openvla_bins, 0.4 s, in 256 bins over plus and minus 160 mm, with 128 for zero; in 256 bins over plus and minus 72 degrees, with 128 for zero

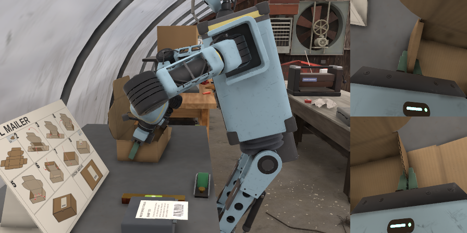R -127 90 1396, -55 79 27, 14 -23 96, 2. L -165 149 1162, -42 87 27, 14 -23 96, 9. Base. Camera 446, 0 -97 -24

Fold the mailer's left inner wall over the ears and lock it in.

137 130 118 128 124 127 3 144 129 117 127 125 127 11 128 128 128
